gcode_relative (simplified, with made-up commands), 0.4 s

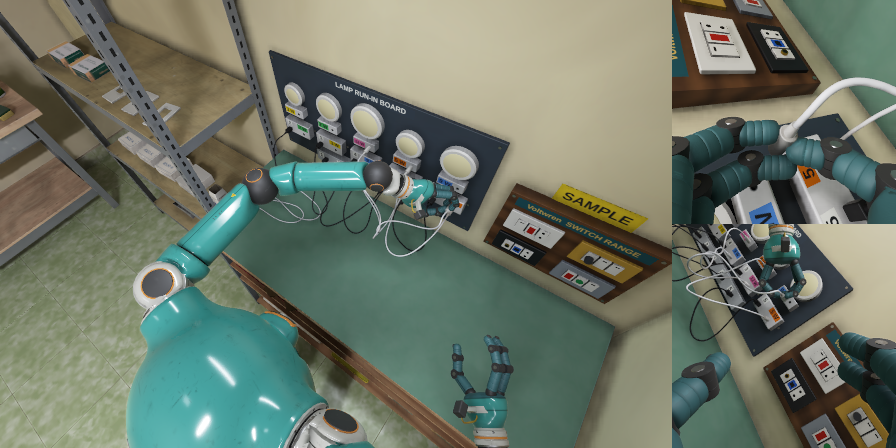R 381 -367 259, 80 60 7, 27 -46 85, 79, tips 0 -48 146, 12 47 147, -12 48 147. L 669 -159 277, 48 -69 -55, -34 43 -84, 0, tips 0 10 129, 12 -10 131, -12 1 128. Base. Camera 93 -286 1024, 40 39 -83, 61 -79 -7

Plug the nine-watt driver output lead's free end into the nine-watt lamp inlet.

T1 G91 G1 X0.0 Y0.0 Z0.0 A0.0 B0.0 C0.0 S79.5
T2 G91 G1 X27.0 Y10.2 Z5.3 A0.3 B-1.8 C1.7 S0.0
